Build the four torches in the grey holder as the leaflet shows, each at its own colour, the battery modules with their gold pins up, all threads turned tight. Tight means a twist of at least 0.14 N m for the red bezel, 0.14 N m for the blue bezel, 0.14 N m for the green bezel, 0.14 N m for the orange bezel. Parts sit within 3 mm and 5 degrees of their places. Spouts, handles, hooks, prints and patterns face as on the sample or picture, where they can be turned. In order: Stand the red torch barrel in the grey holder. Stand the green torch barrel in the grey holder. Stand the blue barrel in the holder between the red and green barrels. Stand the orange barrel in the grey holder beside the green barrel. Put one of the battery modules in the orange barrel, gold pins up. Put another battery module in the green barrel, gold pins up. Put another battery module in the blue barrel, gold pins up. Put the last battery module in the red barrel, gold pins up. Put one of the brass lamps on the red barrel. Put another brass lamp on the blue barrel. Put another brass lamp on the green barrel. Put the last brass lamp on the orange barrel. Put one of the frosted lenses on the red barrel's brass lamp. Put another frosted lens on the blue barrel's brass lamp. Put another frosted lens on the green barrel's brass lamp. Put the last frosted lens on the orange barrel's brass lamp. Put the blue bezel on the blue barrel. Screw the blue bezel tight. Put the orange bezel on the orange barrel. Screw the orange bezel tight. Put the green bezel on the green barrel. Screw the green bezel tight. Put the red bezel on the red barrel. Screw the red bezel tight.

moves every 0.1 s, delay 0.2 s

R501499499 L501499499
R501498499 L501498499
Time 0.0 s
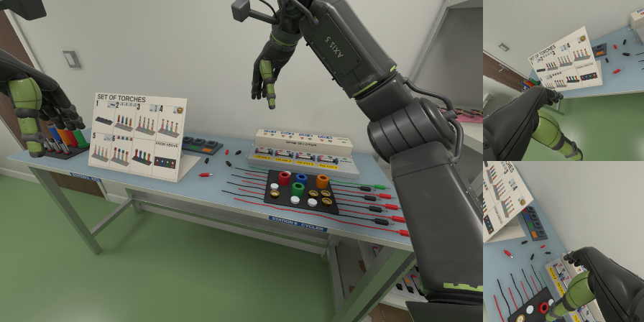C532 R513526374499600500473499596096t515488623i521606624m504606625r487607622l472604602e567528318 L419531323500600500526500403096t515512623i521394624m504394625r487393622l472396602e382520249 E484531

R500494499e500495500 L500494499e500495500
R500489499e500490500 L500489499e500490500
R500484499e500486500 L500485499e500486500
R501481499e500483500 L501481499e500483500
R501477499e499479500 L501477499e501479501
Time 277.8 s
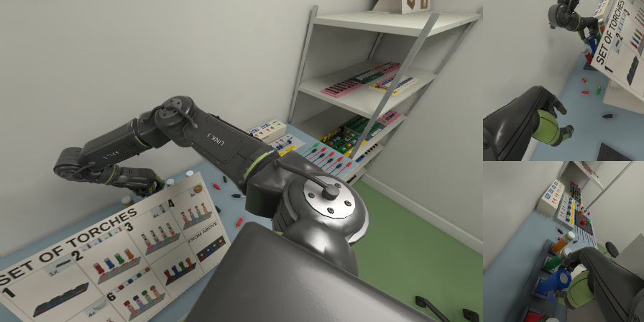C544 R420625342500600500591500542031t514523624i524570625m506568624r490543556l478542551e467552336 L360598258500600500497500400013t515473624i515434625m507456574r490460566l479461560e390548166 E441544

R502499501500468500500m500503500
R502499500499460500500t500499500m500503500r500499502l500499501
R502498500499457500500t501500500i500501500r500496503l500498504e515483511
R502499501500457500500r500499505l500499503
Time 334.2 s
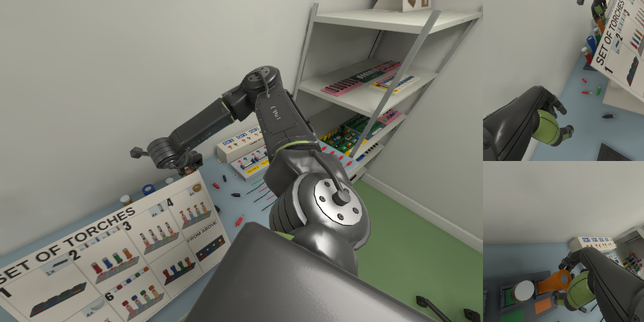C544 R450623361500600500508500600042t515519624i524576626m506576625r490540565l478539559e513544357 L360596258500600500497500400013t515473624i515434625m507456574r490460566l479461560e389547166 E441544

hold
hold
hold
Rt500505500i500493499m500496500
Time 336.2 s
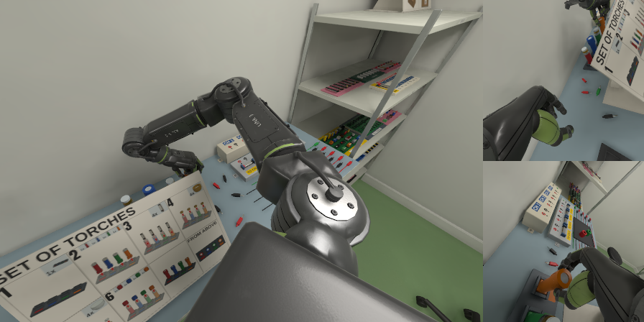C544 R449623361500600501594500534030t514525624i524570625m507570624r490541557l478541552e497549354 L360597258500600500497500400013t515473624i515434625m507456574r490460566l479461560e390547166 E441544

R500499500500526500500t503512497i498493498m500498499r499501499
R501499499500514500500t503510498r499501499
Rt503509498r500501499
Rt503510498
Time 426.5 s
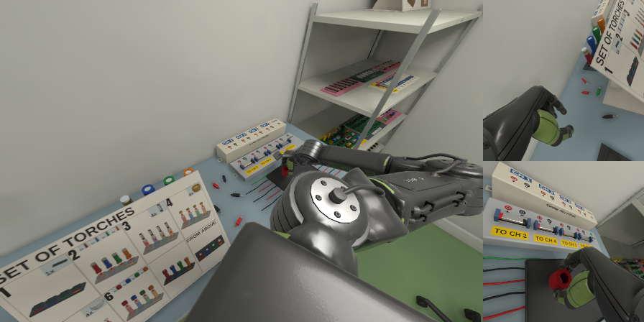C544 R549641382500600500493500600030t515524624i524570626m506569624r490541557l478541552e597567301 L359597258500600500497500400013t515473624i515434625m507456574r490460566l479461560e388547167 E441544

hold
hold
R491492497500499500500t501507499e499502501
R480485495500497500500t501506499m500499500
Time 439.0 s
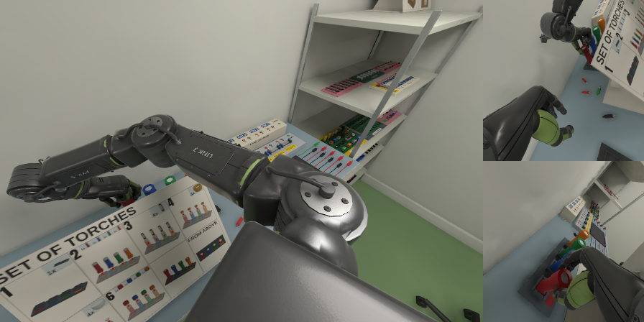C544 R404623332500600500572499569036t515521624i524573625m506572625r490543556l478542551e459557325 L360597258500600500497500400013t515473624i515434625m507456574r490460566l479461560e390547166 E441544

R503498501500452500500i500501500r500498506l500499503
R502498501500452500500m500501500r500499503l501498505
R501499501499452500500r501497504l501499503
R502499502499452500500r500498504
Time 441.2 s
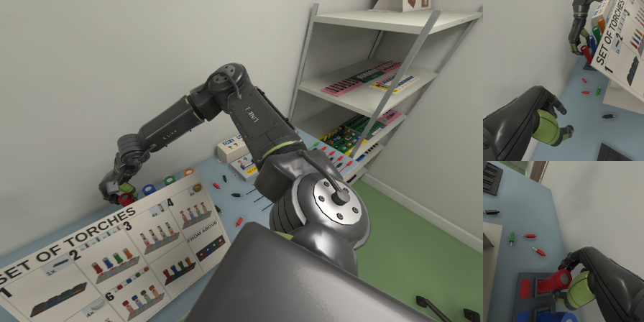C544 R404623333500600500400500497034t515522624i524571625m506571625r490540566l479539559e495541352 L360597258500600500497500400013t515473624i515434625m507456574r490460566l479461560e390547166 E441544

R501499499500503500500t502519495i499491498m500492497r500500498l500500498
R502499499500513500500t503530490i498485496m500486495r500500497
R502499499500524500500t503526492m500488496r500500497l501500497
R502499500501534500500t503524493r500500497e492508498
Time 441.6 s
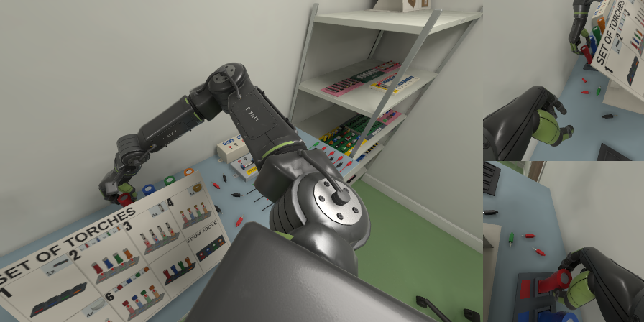C545 R404622333501600500400501501029t514525624i524570625m506569625r490540565l479539558e495541352 L360597258500600500497500400013t515473624i515434625m507456574r490460566l479461560e390547166 E441544

R502499500501543501500t503520495i498488498m499490497r500500497l501501498
R502499500501549501500t503517496i499490498m499492498r500500497l500500498
R501499500501553500500t503514497i499492498m500494498r500500497l500500498
R501499499501555500500t502510498i499494499m500496499l500500498
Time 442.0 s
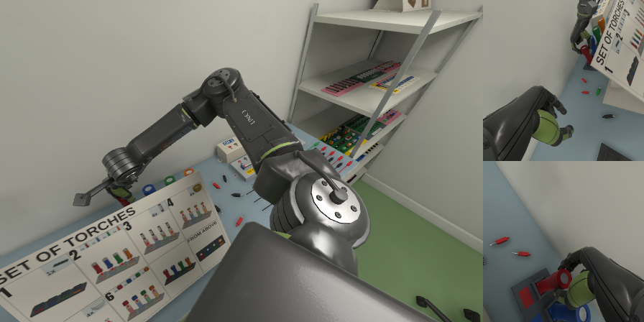C544 R404623333500600500416500554029t514525624i524569625m506568625r490540561l479540555e491543351 L360597258500600500497500400013t515473624i515434625m507456574r490460566l479461560e390546166 E441544

R501499499501555500500t502507499i499496499m500498499r500501497l500501498
R501499499501555500500t502505499i499497499m500499499r500501498
R501500499500555500500t502504499r500502499l500501499
R501500499500555500500t502505499l500501500
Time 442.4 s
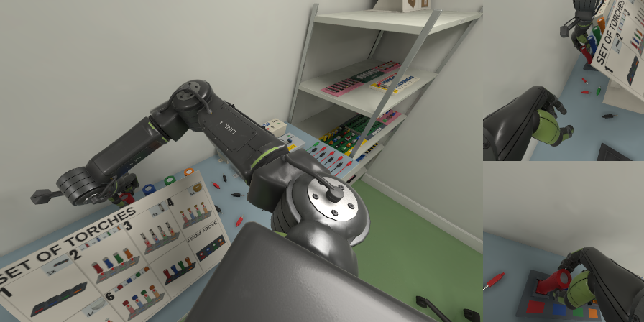C544 R404623333500600500482499598030t514523624i524570626m506568625r490540558l479540553e476547342 L360597258500600500497500400013t515473624i515434625m507456574r490460566l479461560e390547166 E441544

R501500499500554500500t502510498i499494499m500497499
R502499499500547500500t502515497i499492499m500494499r499501500
R502499499500537500500t503517496i499491498m500493498r499501499l500500499
R502500500500522500500t503515497
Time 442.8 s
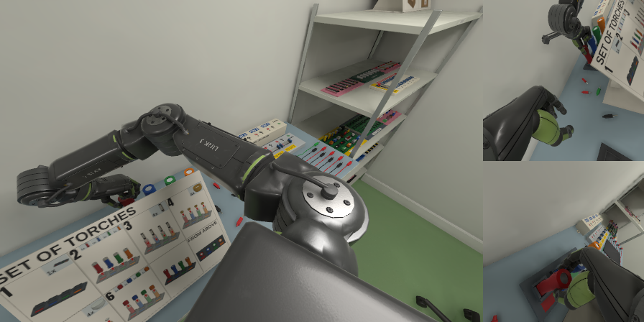C544 R404623332500600500559500580030t514524624i524570625m506568625r490542557l478541552e462554330 L360597258500600500497500400013t515473624i515434625m507456574r490460566l479461560e390546166 E441544

R502499500500508500500t502513497m500494498r500501499
Rt502512498i499493498m500496499l500501499
Rt502511498
R501499501t502510498i499494499m500497499
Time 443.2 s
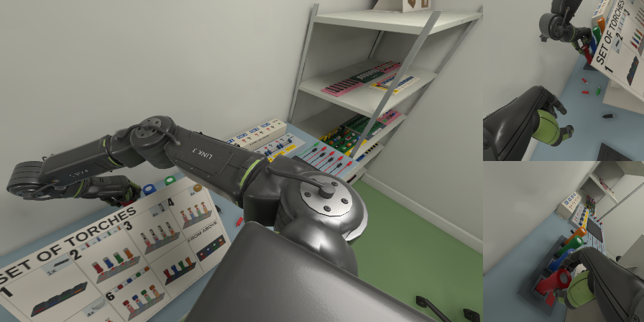C544 R404623332500600500579500561029t514524624i524569625m506568625r490543556l478541551e458557324 L360597258500600500497500400013t515473624i515434625m507456574r490460566l479461560e390546166 E441544

Rt502509498
Rt501506499i499496499m500498499
Rt500501500i500499500m500499500
R502500500500497500500t500498500i500501500m500501500
R502499500500491500500t500497500i500503500m500503500
R502499501500483500500t500495500i500505500m500505500
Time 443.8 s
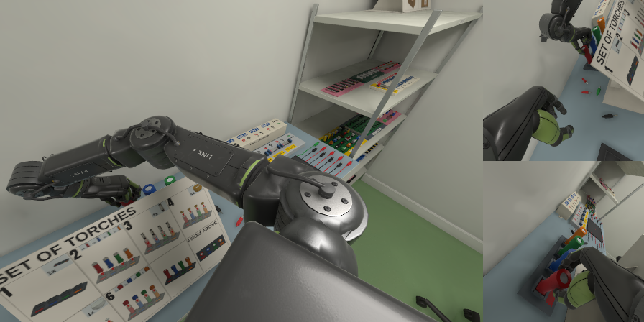C544 R404623332500600500579500561031t514523624i524570625m506568625r490543556l478542551e458558324 L360597258500600500497500400013t515473624i515434625m507456574r490460566l479461560e390546166 E441544

R502499501500469500500t500497500
R502499501500457500500m500503500r500499502l500499501
R502498501499453500500t501499500m500502500r500498503l500499502
R502498501499452500500r500497504l501498505
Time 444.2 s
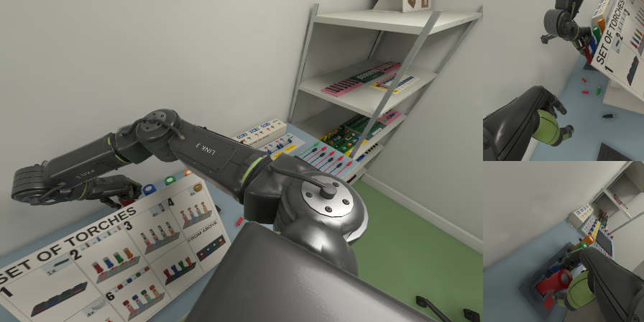C544 R404623332500600500559500581040t514519624i524575626m506573625r490543556l478542551e461555328 L360597258500600500497500400013t515473624i515434625m507456574r490460566l479461560e390547166 E441544

R502499501499452500500m500501500r500499505l501499503e527483524
R502499501499452500500l501498504
R501499501499453500500r500500504l501499503
R501499501499453500500r500500502l501499503
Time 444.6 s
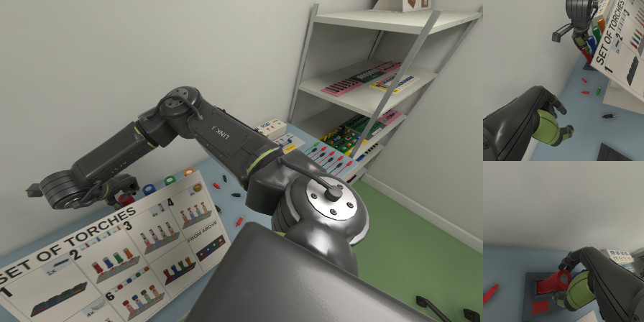C544 R404623333500600500489500599042t515518624i524575626m506575625r490540561l478540555e472547339 L360597258500600500497500400013t515473624i515434625m507456574r490460566l479461560e390546166 E441544

R501499501499452500500r500500502
R501499500499453500500r500500502l500500502
R500499500499454501500e524496511
R500499500499457500500
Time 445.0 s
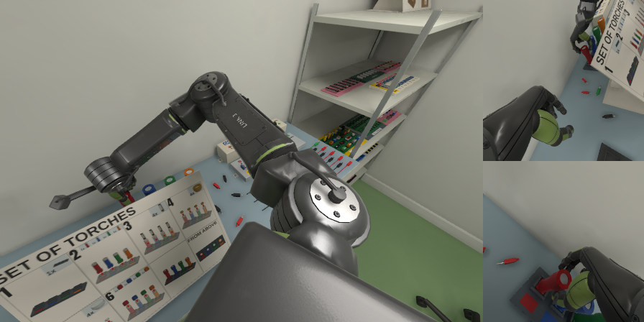C544 R404623333501600500426500567042t515518624i524575626m506575625r490541565l479539558e486544349 L360597258500600500497500400013t515473624i515434625m507456574r490460566l479461560e390547166 E441544

R499498500499466500500
R499498500499477501500
R500499500499488501500
hold
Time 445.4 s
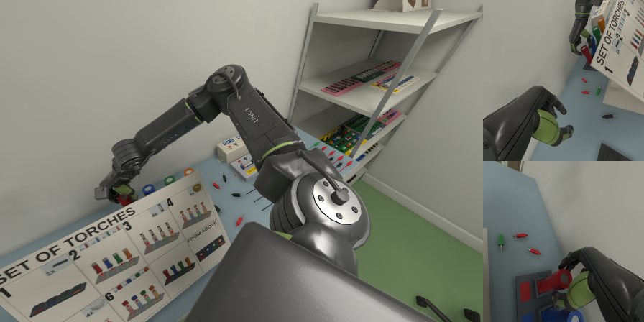C544 R404622333501600501401501510042t515518624i524575626m506575625r490541566l479539560e494542352 L360597258500600500497500400013t515473624i515434625m507456574r490460566l479461560e389546166 E441544

hold
hold
R501499499t500505500i499494500m500495500
hold
R502499499i500495500m500495500
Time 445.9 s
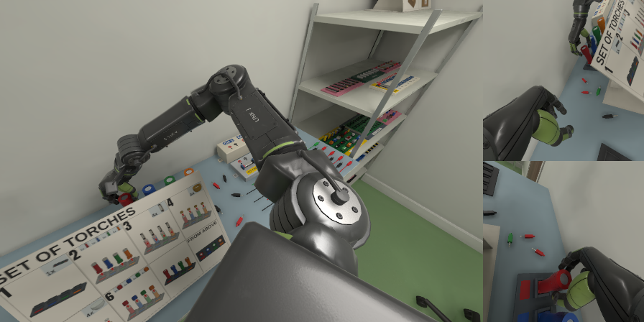C544 R403622333500600500400500500042t515518624i524575626m506575625r490541566l479539560e495542352 L360597258500600500497500400013t515473624i515434625m507456574r490460566l479461560e390546166 E441544

Rt500501500i500499500m501500500
R501499499500501500500t501511498i499494499m500496499r500500498l500500499
R501499499500503500500t502522494i499489497m500491497r500500497l501500497
R502499499501513500500t502525493i499486496m499489496r500500497
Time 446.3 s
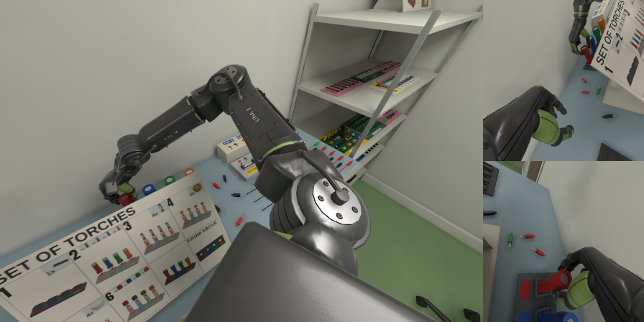C544 R404622333500600500400500500034t515522624i524570626m506570625r490541566l479539560e495542352 L360597258500600500497500400013t515473624i515434625m507456574r490460566l479461560e390546166 E441544

R502499500501525500500t502520495i499488497m500492497r500500497l501501497
R502499500501538500500t503517496r500500497e490514498
R502499500501547500500t503509498i498493498m500496499r500500497l500500498
R502499500501552501500r500500497l500500498
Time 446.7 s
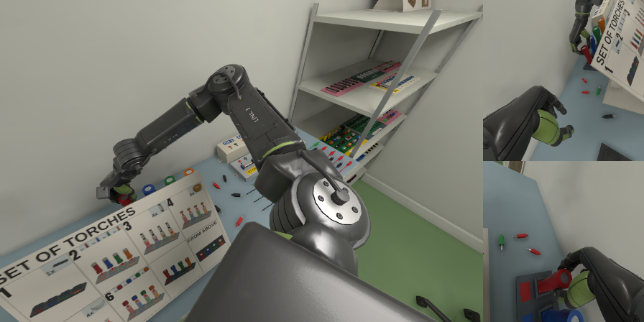C545 R404623333500600500402500520029t514525624i525569625m506568624r490540563l479539557e494542352 L360597258500600500497500400013t515473624i515434625m507456574r490460566l479461560e390546166 E441544

R501499499501554501500m500497499l500500498
R500499499501554500500t502511498i499492499r500501497l500501498
R500499498500553500500e458507471
R501499498500554500500e460504468
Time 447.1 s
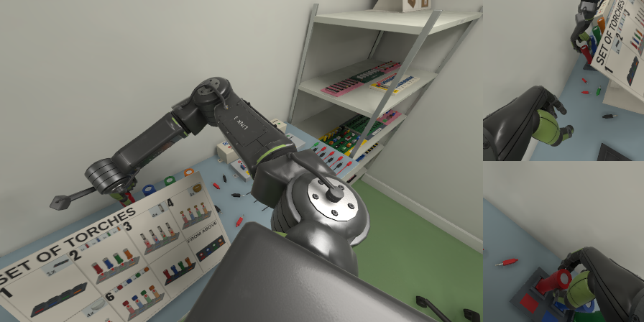C544 R404623333500600500442500582030t515524624i524569625m506568624r490540559l479540554e483548347 L360597258500600500497500400013t515473624i515434625m507456574r490460566l479461560e390547166 E441544

R501499499501554500500r500501498l500501499
R501499499501553499500t503509498i499494498
R501500499500553500500t503508499m500498500r499501499l500501499
R502499499500545500500t503507499
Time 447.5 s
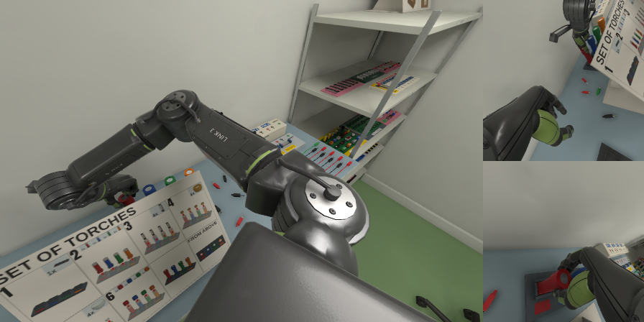C544 R404623333499600500519500598030t514523624i524569626m506568625r490542557l478541552e467551335 L360597258500600500497500400013t515473624i515434625m507456574r490460566l479461560e390547166 E441544

R502499500500533500500t502508499
R502499500500518500500r500501500
R502499500500507500500t502506499i499495499m500499500
Rr500500501l501500501
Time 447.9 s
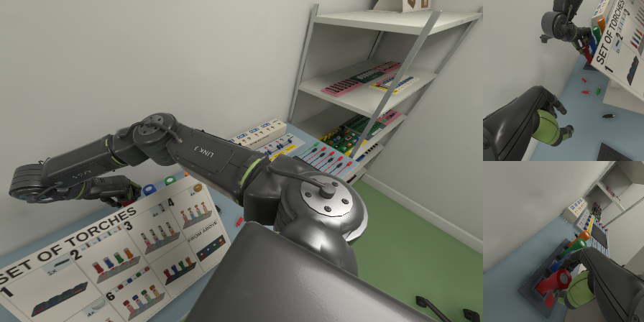C544 R404623332500600500576500565031t515523624i524569625m506568625r490542556l478542551e458557324 L360597258500600500497500400013t515473624i515434625m507456574r490460566l479461560e390547166 E441544

Rl501499501
Rr500499502
Rl500499501
Rl500500501
R502499501
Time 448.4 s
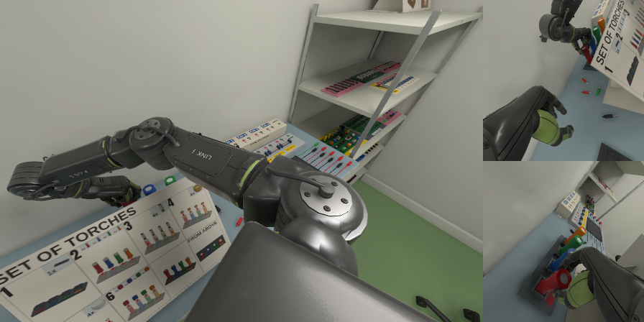C544 R404623332500600500580500560031t515523624i524569625m506569625r490542558l478541552e457558323 L360597258500600500497500400013t515473624i515434625m507456574r490460566l479461560e390547166 E441544

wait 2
Rt502505499i499496499
R502499501500498500500t501502500i500498500m500499500
R502499501500492500500t500499500i500501500m500501500
R502499501500485500500t500497500i500503500m500503500
R502499501500472500500t500495500i500505500m500505500
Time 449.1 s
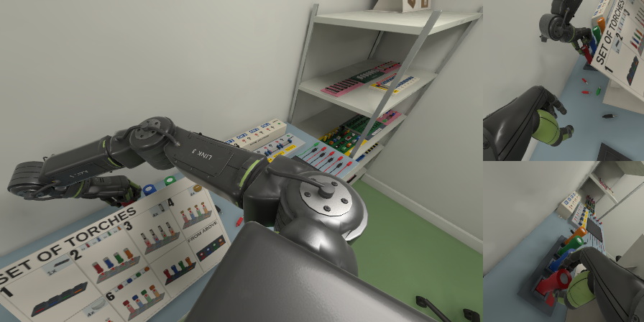C544 R404623332500600500579500561031t515523624i524570626m506569625r490542558l478541553e458558324 L360597258500600500497500400013t515473624i515434625m507456574r490460566l479461560e390547166 E441544

R501499500500459501500m500504500
R502499500499454500500t500498500i500503500m500504500r500500502l500500502
R502498501499454500500r500498503l500500503
R502498501499454500500r500497504
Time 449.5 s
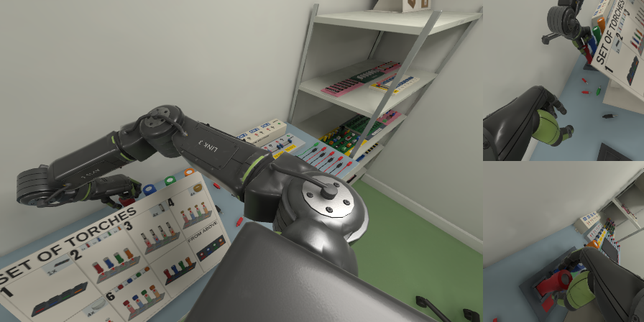C544 R404623333500600501548500588040t515518624i524574626m506573625r490542558l478541553e463553330 L360597258500600500497500400013t515473624i515434625m507456574r490460566l479461560e390547166 E441544

R502499501499453500500r500498503
R502499501499454500500r500500502l500500502
R502499501499454500500r500500502
R501499501499453500500r500500502
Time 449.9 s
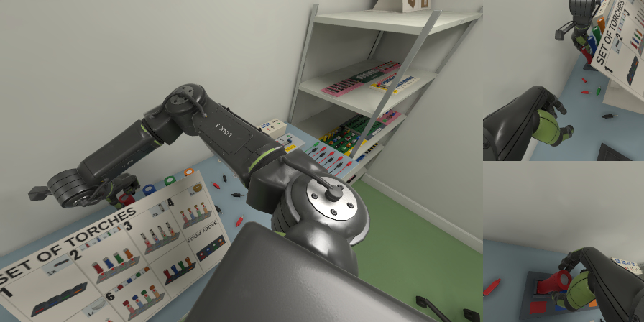C544 R404623333500600500478500597043t515518624i524576626m506576625r490539563l478541556e474547341 L360597258500600500497500400013t515473624i515434625m507456574r490460566l479461560e390547166 E441544

R500499501499453501500
R500499500499454501500r500501502l501498502e527497513
R500499500499455500500r500501501
R499499500499464500500l501499501
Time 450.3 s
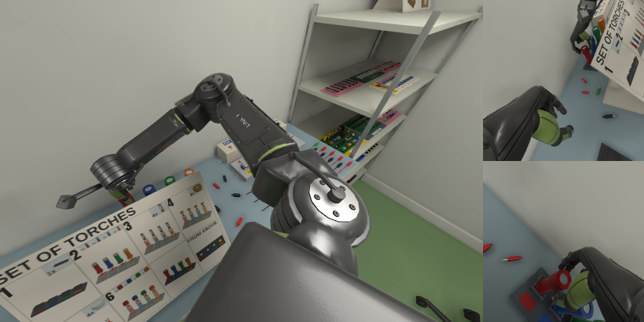C544 R404623333500600500420500559043t515518624i524576626m506576625r490539565l478541558e489546350 L360597258500600500497500400013t515473624i515434625m507456574r490460566l479461560e390547166 E441544

R499499500499474501500
R500499500500485501500
hold
hold
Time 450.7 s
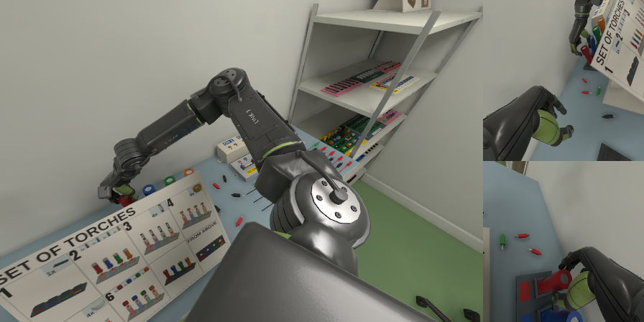C544 R403623333500600500400500508043t515518624i524576626m506576625r490540566l479539559e495544353 L360597258500600500497500400013t515473624i515434625m507456574r490460566l479461560e390547166 E441544

hold
hold
R501499499
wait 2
R501499498t500505500i499494500m500495500
hold
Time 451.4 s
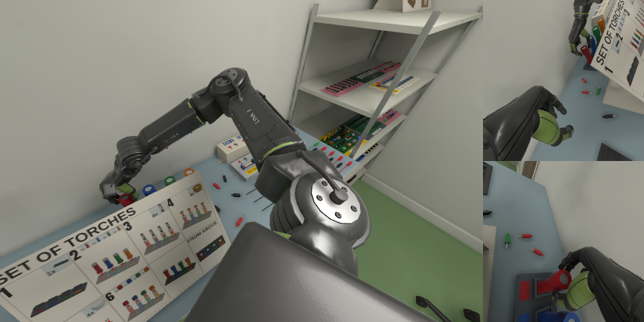C544 R403623333500600500400500504043t515518624i524576626m506576625r490540566l479539559e495544353 L360597258500600500497500400013t515473624i515434625m507456574r490460566l479461560e390547166 E441544

R502498499t500505500i500495500m500495500
R502498499t501500500i500499500m500499500
R501499499500501500500t501510498i500494499m500496499r500500499l500500499
R501499499500503500500t502521494i499489497m500491496r500500497l500500497
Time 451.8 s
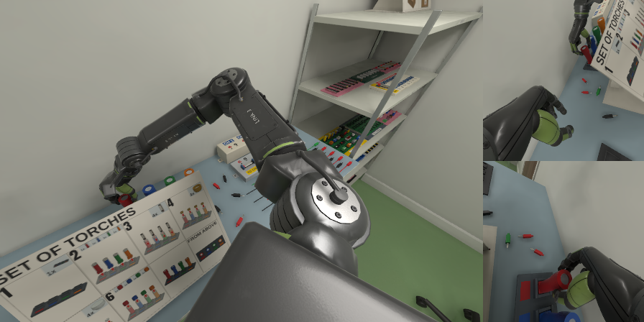C544 R404623333500600500400500504033t515522624i524570626m506570625r490540566l479539559e495544353 L360597258500600500497500400013t515473624i515434625m507456574r490460566l479461560e390547166 E441544

R502499499500514500500t502525493i498487496m499489496
R502499500500527500500t501520495i498489497m499491497r500500497l501501497
R502499500501539500500t502519495i498488497m500491497r500500497e487512496
R502499500501547500500t502517496i499490498m500492498r500500497l501501498
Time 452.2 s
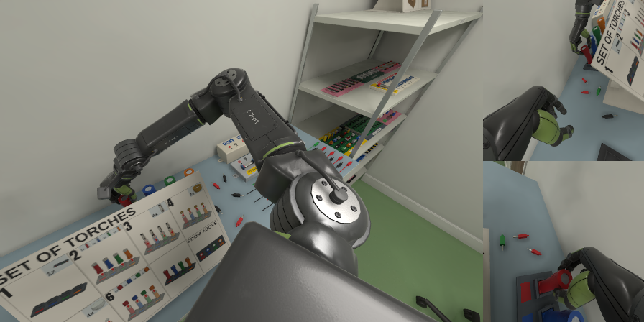C545 R404623333500600500402500519029t515524624i524569625m506569624r490540563l479539557e495544353 L360597258500600500497500400013t515473624i515434625m507456574r490460566l479461560e390547166 E441544

R502499500501552500500t502515496i499491498m500493498r500500497l500500498
R501499500501553500500t502514497i499492498m500494498l500500498
R501499499501553500500t502512498i499493499r500501497l500500498
R501499498501552500500t501510498m500495499l500501498e461505472
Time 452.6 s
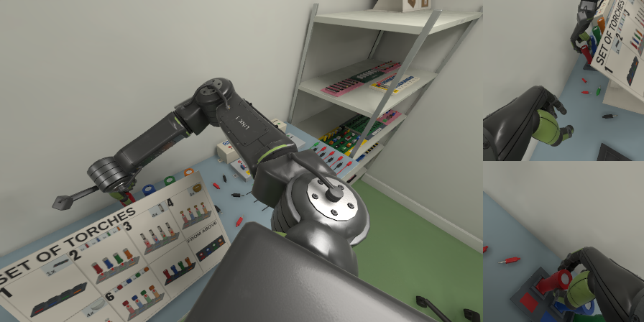C544 R404623333500600500438500578030t515524624i524569625m506569625r490540560l479540554e486548349 L360597258500600500497500400013t515473624i515434625m507456574r490460566l479461560e390547166 E441544

R501499498501552500500t501510498i499494499m500496499
R501499499501552500500t501508498r500501499l500501499
R501500499500552500500t502507499i499495499m500497499
R502499499500550500500t502506499i499496499m500498499r499502500
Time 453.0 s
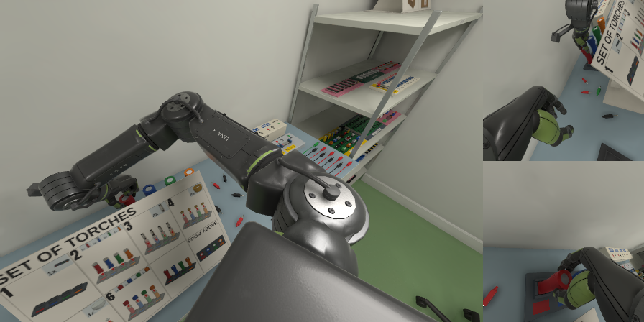C544 R404623332500600500513500599030t514523624i524569626m506569625r490541557l478541552e470551338 L360597258500600500497500400013t515473624i515434625m507456574r490460566l479461560e390547166 E441544

R502499499500542500500t502505499l500500501
R502500500500531500500r500501501
R502499500500516500500t501507499i499495499m500497499
Rt501510498i499494498m500496499
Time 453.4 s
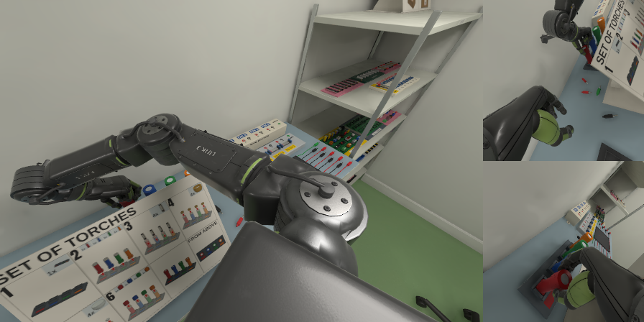C544 R404624332500600500573500568031t515523624i524569626m506569625r490543557l478542552e460558327 L360597258500600500497500400013t515473624i515434625m507456574r490460566l479461560e390547166 E441544

Rt501512498i499493498m500495499r500500499l501500499
R502499501500500500500
Rt502513498r499500498l500500499
Rt502512498
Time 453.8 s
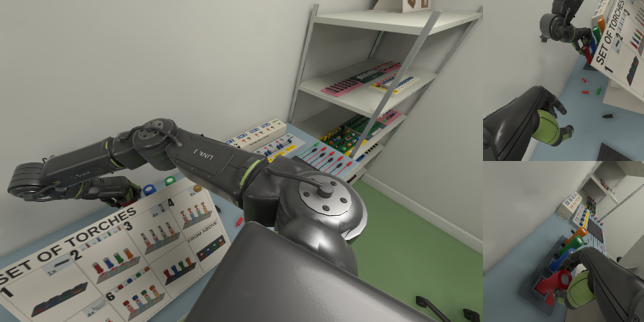C544 R404624332500600500579500562030t515523624i524569625m506569625r490543557l478542552e458559324 L360597258500600500497500400013t515473624i515434625m507456574r490460566l479461560e390547166 E441544

Rt502510498i499494499r500501499
Rt501509498m500497499
R502499501t501508499i499495499
Rt501507499
R502499501t501506499m500498499r500500501
Ri499496499r500499501l501500501
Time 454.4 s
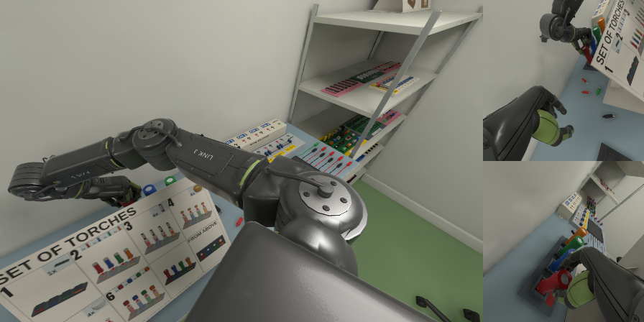C544 R404624332500600500579500562031t515523624i524569626m506569625r490543556l478542551e458559324 L360597258500600500497500400013t515473624i515434625m507456574r490460566l479461560e390547166 E441544

Rt501506499r500499502
Rl501499501
Rt501503500i500498500m500499500r499500500
Rt500499500i501500500m500499500r500501499l500500499
R502499500500496500500t500498500i500502500m500502500
R502499500500488500500t500496500i500504500m500504500
R502499501500475500500t500496500i499506500m500506500r500499502l500499501
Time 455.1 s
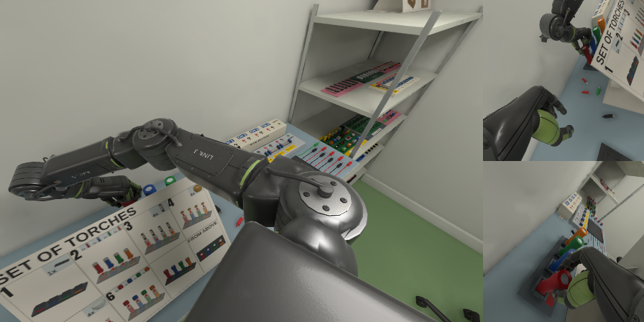C544 R404624332500600500579500562032t515522625i524570626m506569625r490543557l479541552e458559324 L360597258500600500497500400013t515473624i515434625m507456574r490460566l479461560e390547166 E441544

R502499501500460501500i500504500r500498503
R502499501500450501500t500499500r500499503l500499505
R502498501499446500500r500497504
R502498501499446499500r500498504
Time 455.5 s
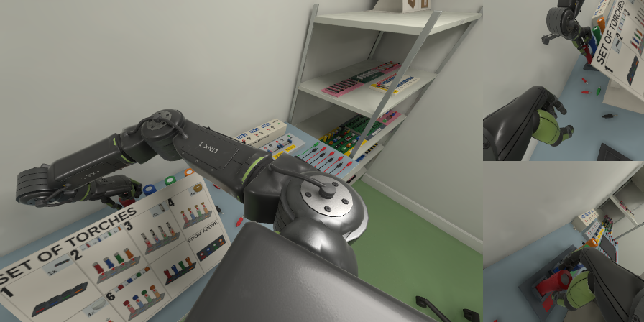C544 R404624333500600500551500586042t515518625i523575626m506575625r490542559l478540552e463556331 L360597258500600500497500400013t515473624i515434625m507456574r490460566l479461560e390547166 E441544

R502499501499447500500l500500502
R502499501499447500500r500500502
R501499501499446500500r500500502l501500502
R500499500499446500500e537493520
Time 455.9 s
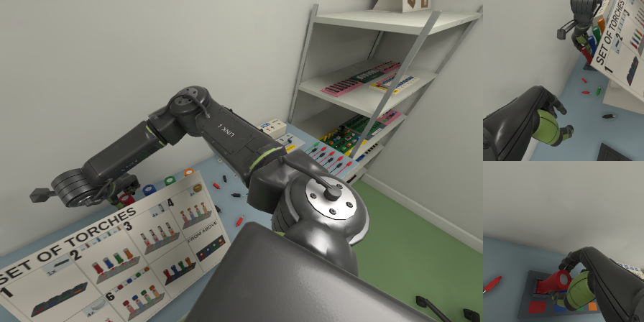C544 R404623333500600500471500596043t515518625i524576626m506576625r490539563l478540557e476549343 L360597258500600500497500400013t515473624i515434625m507456574r490460566l479461560e390547166 E441544

R500499500499447500500r500501501
R500499500499452500500r500501501l500499501e520491508
R499499500499463501500
R499498500499476501500
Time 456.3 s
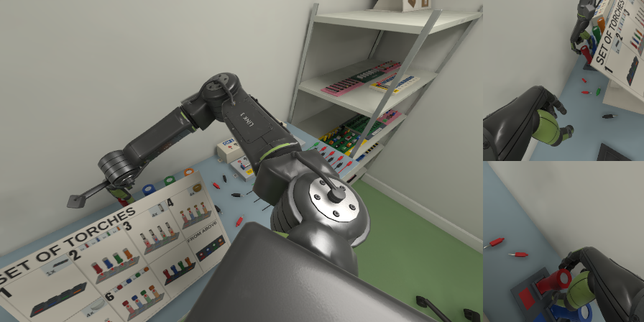C544 R404623333501600501410501544043t515518625i524576626m506576625r490540565l479540559e492546351 L360597258500600500497500400013t515473624i515434625m507456574r490460566l479461560e390547166 E441544

hold
R500498500
R501499500500500500500
R501499500
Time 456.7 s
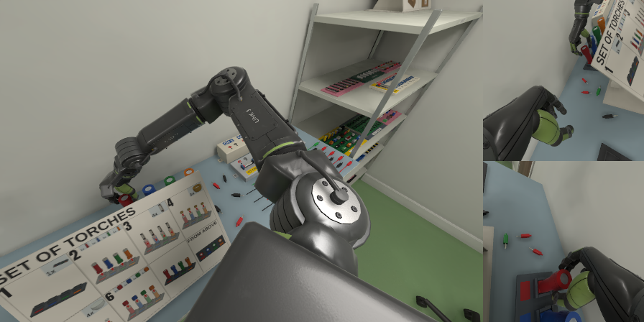C545 R404623333500600500400500507043t515518625i524576626m506576625r490540566l479539559e495543352 L360597258500600500497500400013t515473624i515434625m507456574r490460566l479461560e390547166 E441544

hold
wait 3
R501499498
hold
hold
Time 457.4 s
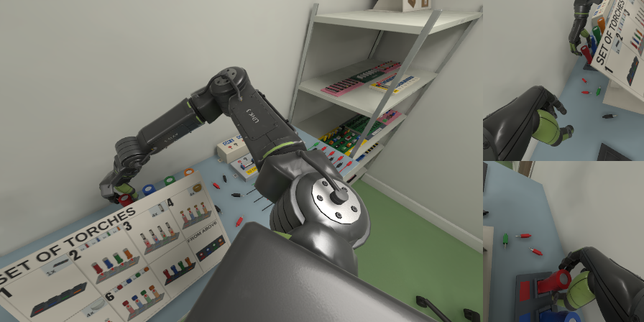C544 R403623333500600500400500507043t515518625i524576626m506576625r490540566l479539559e495543353 L360597258500600500497500400013t515473624i515434625m507456574r490460566l479461560e390547166 E441544

hold
Rt500506500i500494500m500495500
hold
R502499500t500505500i500495500m500495500
Rt500504499i500498499m500499499
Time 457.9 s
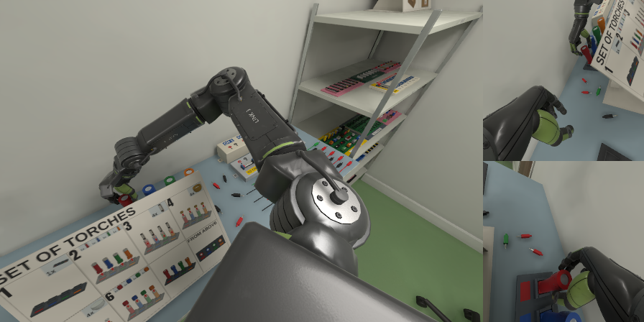C544 R403623333500600500400500507037t515521625i524572626m506573625r490540566l479539559e495543352 L360597258500600500497500400013t515473624i515434625m507456574r490460566l479461560e390547166 E441544

Rt501512497i499494498m500496498r500500498l500501498
R501499500500503500500t501517496i499492498m500494498r500500497l501500497
R501499500500514500500i499491498l501501497
R502499499500527500500m500494498r500500497l501501498
